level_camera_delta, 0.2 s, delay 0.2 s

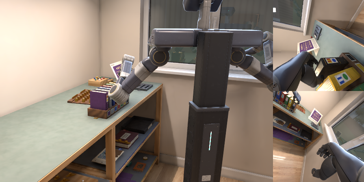R 707 300 1673, -2 99 14, -72 -11 68, 50, tips 15 14 124, 21 79 125, 4 79 125, -13 80 122, -27 82 109. L -111 439 1737, -56 81 19, -37 -4 -93, 21, tips 14 -22 124, 15 -70 126, 7 -45 63, -10 -43 56, -22 -41 51. Base. Camera 590, 0 28 96, 100 -2 0

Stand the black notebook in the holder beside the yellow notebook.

R500500500500500500501t500500500i500501500m500500500r500500500l500500500 L497476499500499498506t501508500i500495500m500501503r500501502l500501502 B500500500
